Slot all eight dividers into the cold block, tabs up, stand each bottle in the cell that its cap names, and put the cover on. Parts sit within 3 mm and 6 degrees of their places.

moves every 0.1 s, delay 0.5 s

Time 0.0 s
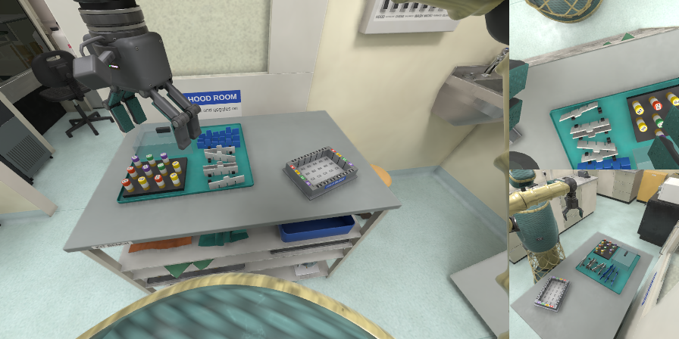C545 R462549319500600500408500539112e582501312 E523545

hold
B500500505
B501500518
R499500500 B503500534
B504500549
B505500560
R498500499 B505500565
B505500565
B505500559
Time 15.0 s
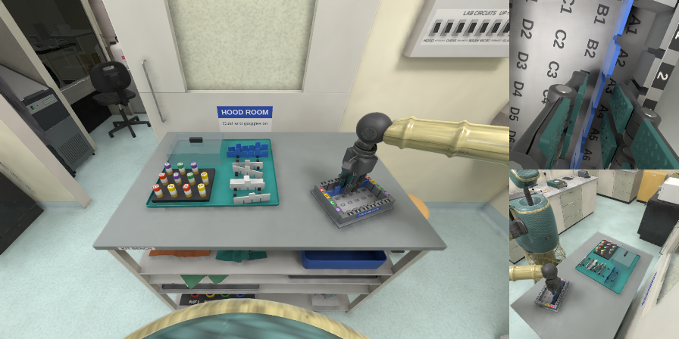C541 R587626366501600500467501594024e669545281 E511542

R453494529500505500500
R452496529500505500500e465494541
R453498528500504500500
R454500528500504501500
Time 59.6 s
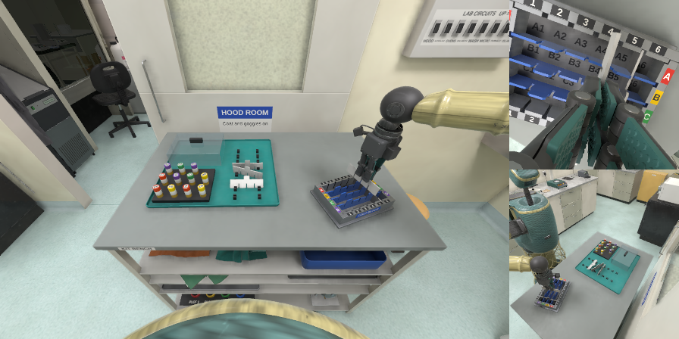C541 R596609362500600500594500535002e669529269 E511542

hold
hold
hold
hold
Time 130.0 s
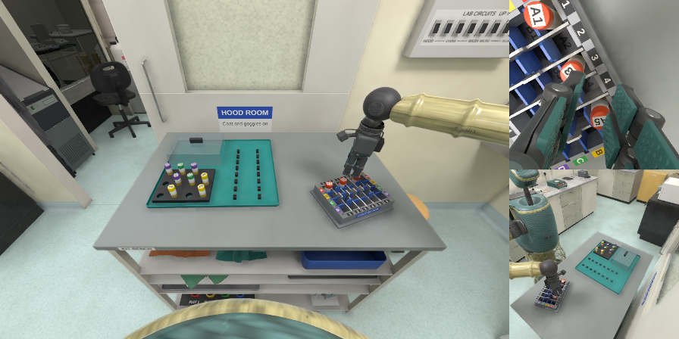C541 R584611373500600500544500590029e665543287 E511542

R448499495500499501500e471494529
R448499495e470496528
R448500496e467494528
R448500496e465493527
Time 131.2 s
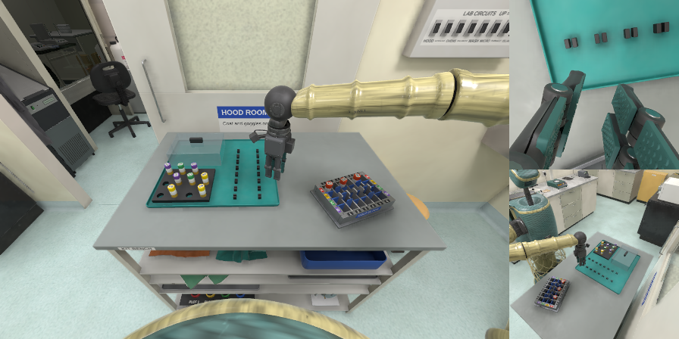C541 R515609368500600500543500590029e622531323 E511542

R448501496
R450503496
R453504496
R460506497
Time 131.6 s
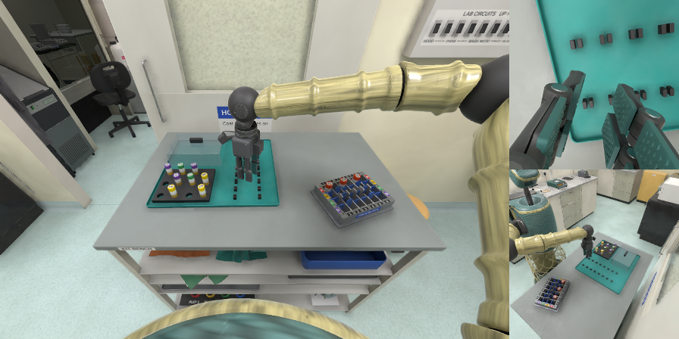C541 R492609366501600500543500590029e602529332 E511542

R469509497
R479510498
R489508499
R496506500
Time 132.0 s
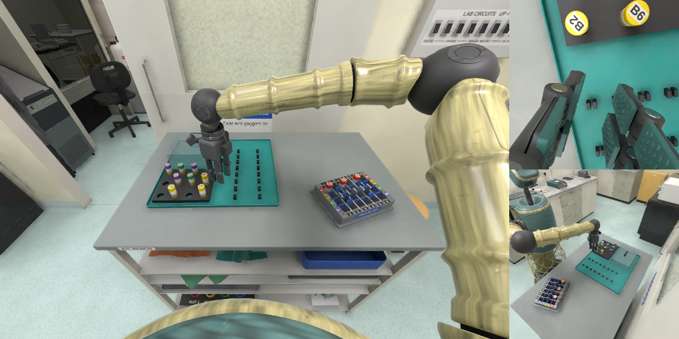C541 R470610364500600500543500590029e582529338 E511542

hold
hold
hold
R500507499e501506502
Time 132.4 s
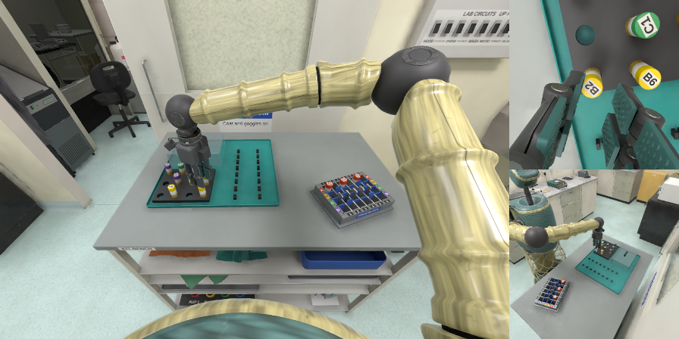C541 R458614363500600500543500590029e572530340 E511542

R500514499e500511504
R500515499e499509503
R500511500
hold
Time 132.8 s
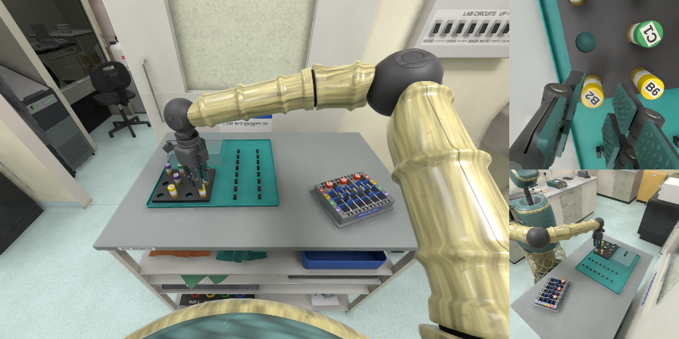C541 R457615363500600500543500590029e572531341 E511542

hold
R500500500
hold
R500500499500500500488
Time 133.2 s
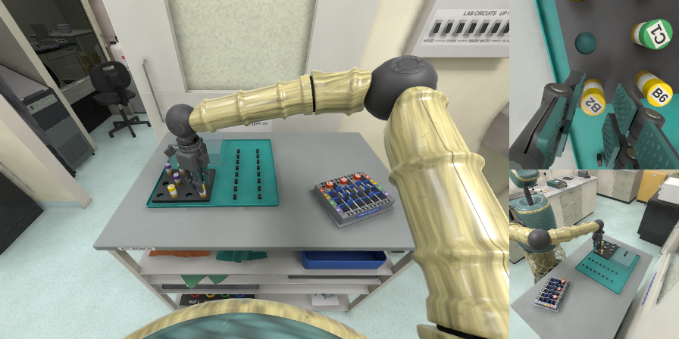C541 R457620363500600500543500590029e572534342 E511542

hold
R500500500
hold
hold
R500500500500500500496
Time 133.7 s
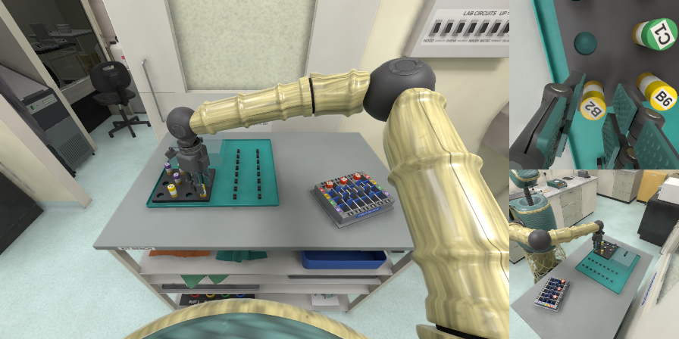C541 R457621363500600500543500590029e572534342 E511542

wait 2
R500491500
R502483500
R514477499
R529475499
R542479499
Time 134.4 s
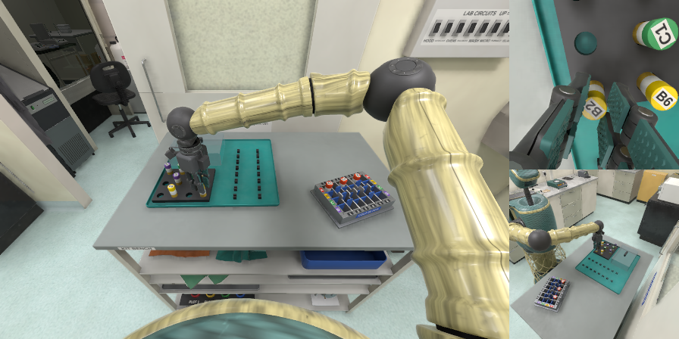C541 R457621363500600500543500590020e572534342 E511542

R550486498
R553490498
R554492499
R555493499
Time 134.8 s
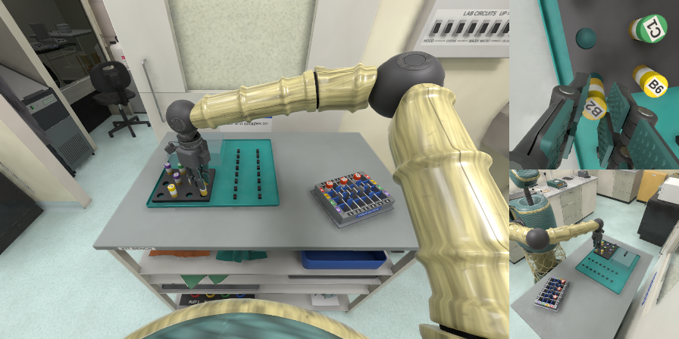C541 R462613363500600501543499590020e579529339 E511542

R555494499e549502480
R554494498e548503478
R555494498e547503475
R555493498e545504473
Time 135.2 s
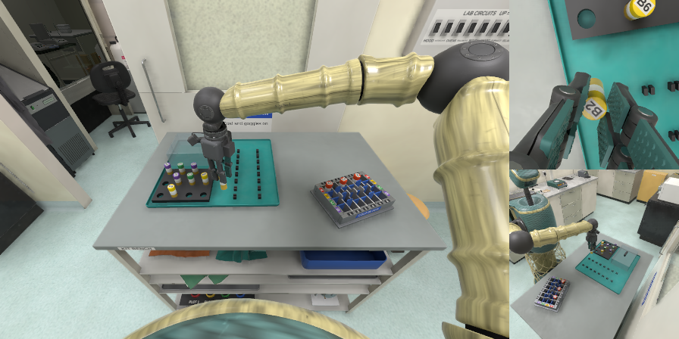C541 R483607362499600501543500590020e601527332 E511542

R555493499
R554494499
R554494498
R554494498
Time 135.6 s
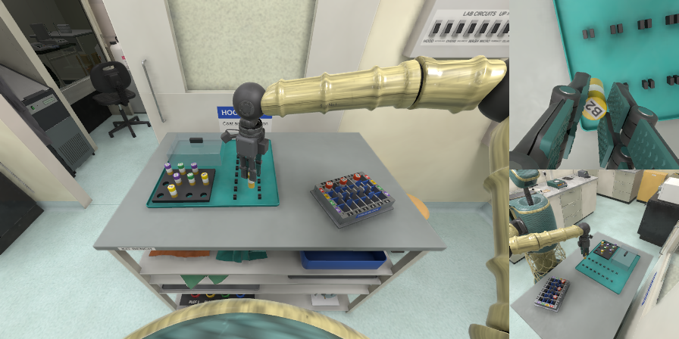C541 R507605361499600500543500590020e622528322 E511542

R554494499e537509466
R554494499e535511466
R554495499e533511465
R551497499e529511467
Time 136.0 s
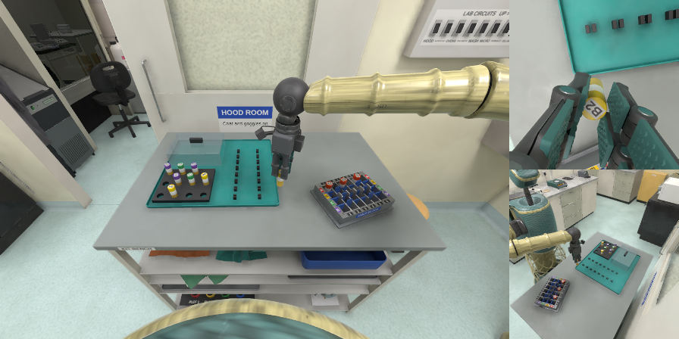C541 R531602360499600500543500590020e642530308 E511542

R548500499
R540504499
R530506499
R517507500
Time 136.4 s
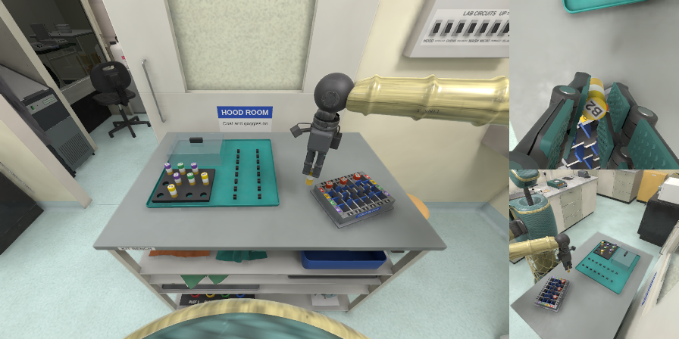C541 R555599360499600500543500590020e658534292 E511542

R507507500
R502505500
hold
hold
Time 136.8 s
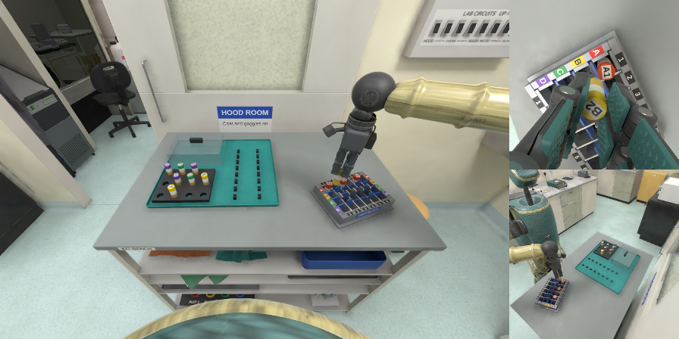C541 R575600359499600500543500590020e667539280 E511542

hold
R499506501
R499512501499501501500
R499516501
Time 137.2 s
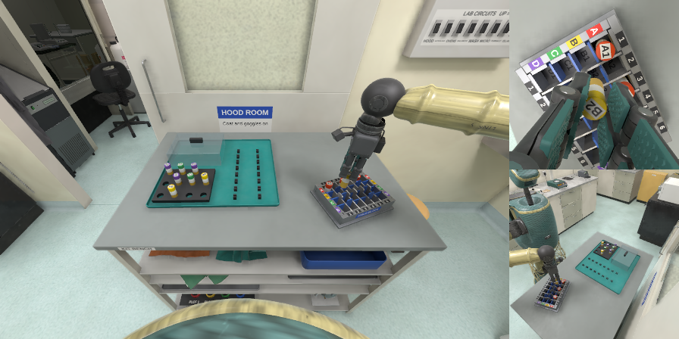C541 R578603359500600500543500590020e668540279 E511542

R500516500500500500500
R499516500
R499517500e502510502
R500518500
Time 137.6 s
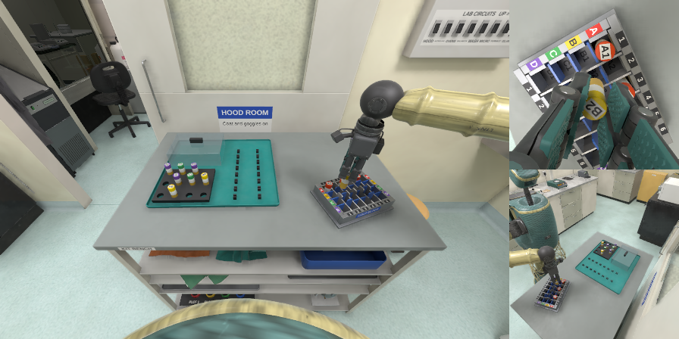C541 R578605359499600499543501590020e668541280 E511542

R500517500
R499513499
R499509499
R500504500
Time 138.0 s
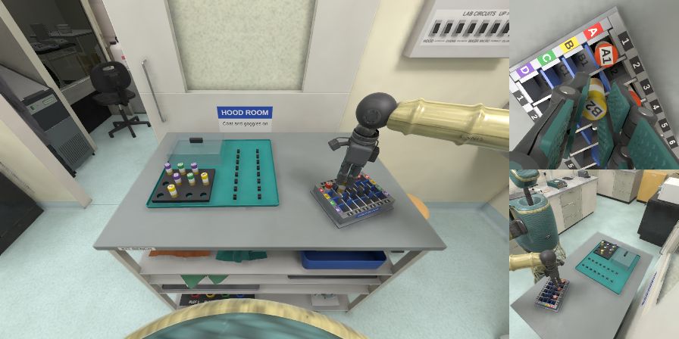C541 R578613359499600499543501590020e669544281 E511542

R500501500
hold
hold
R499500500500500500510
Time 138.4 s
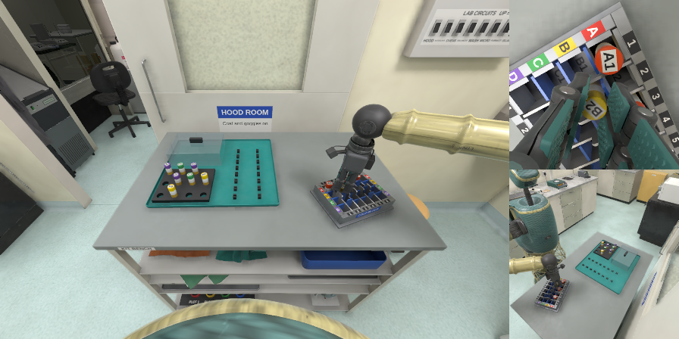C541 R578619359499600499543501590020e669547282 E511542

R499500500500500500509
hold
R500500500
R500495500
R499487500
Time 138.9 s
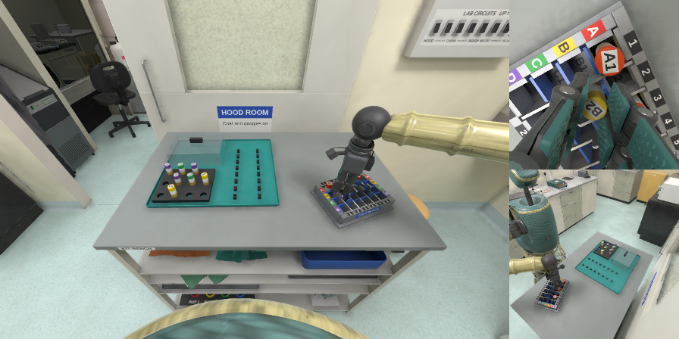C541 R578619359499600499543501590020e669547282 E511542

R489482500
R471481500
R456485501e479487528
R448491501
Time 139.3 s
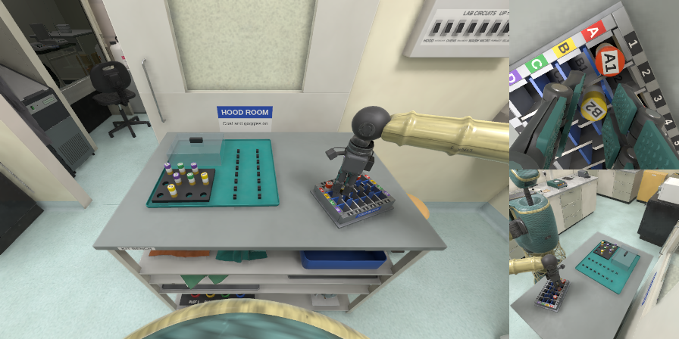C541 R578619359499600499543501590029e669547282 E511542

R446495501
R446497501
R445498501e466491535
R445499501e464493535
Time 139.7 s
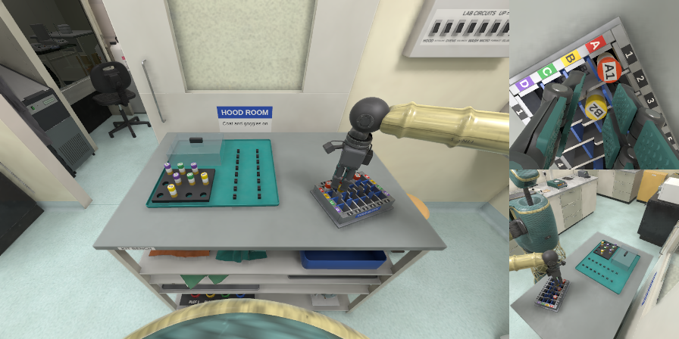C541 R570612359499600499543501590029e663541288 E511542

R446500501e462492533
R446500501e459493532
R446500501
R445499501
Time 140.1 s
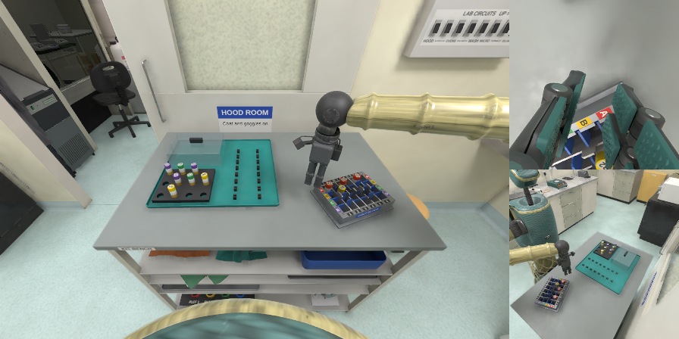C541 R547610360500600499543501590029e648536304 E511542

R446499501
R446500500
R446500501e453498523
R446499501e452501522
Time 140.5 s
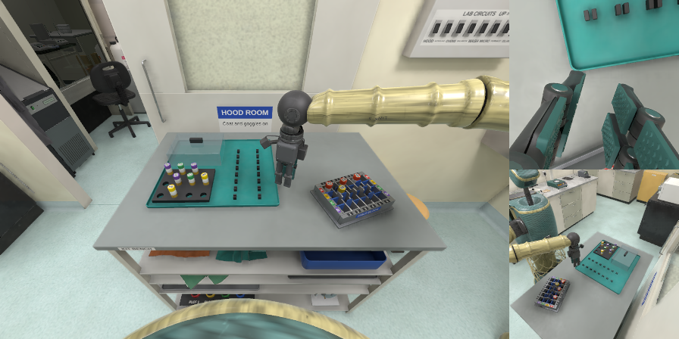C541 R523609360500600499543501590029e630532319 E511542

R446499501
R445500501
R446500501
R446499501
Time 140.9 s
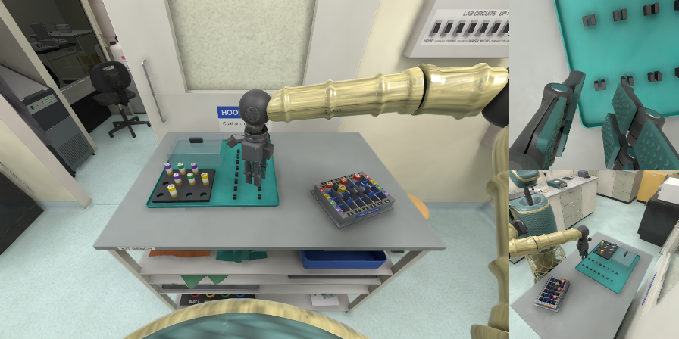C541 R499609361500600499543501590029e609529330 E511542

R446500501
R446501500
R448502501501500500500
R450504501
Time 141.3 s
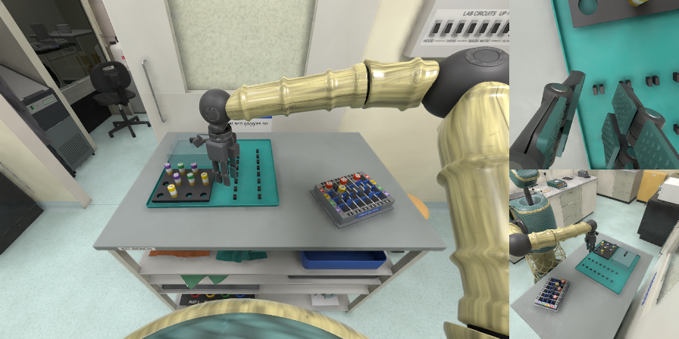C541 R475609361500600499543501590029e587529337 E511542

R456507501
R466509501
R478509501
R489509501
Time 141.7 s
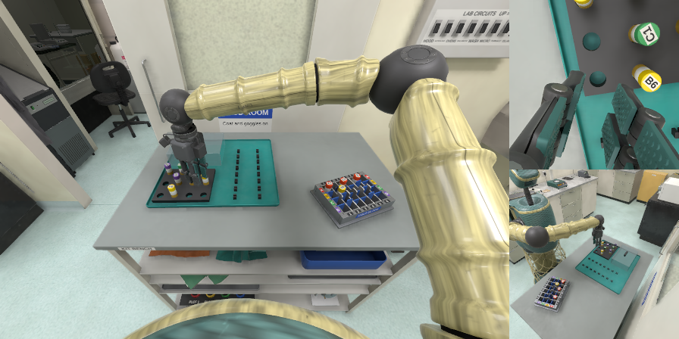C541 R451609362500600499543501590029e564530341 E511542

R496506501
R499503500
hold
hold
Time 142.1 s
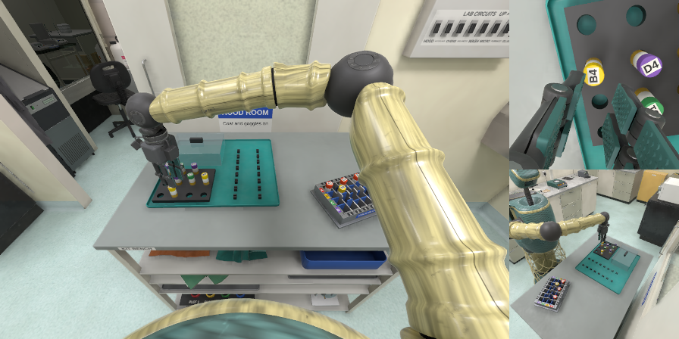C541 R433613362501600500543500590029e548533342 E511542

hold
hold
hold
R501499500
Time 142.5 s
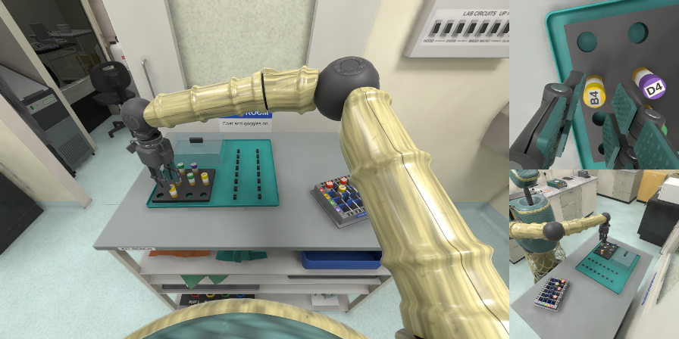C541 R431615362500600500543500590029e547534342 E511542

hold
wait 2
R500508500
R499515500
R499515500
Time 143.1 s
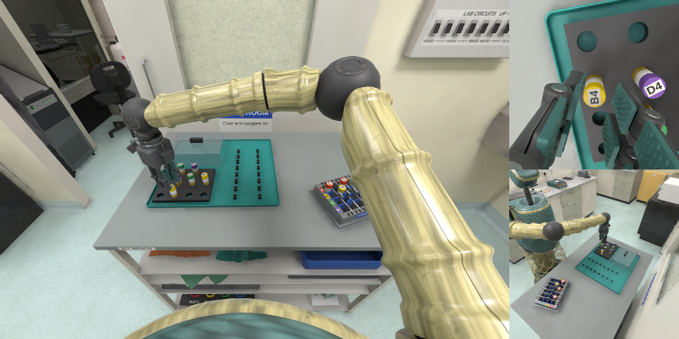C541 R431615363500600500543500590029e547534342 E511542

R500510500
R501506500
R500502500
hold
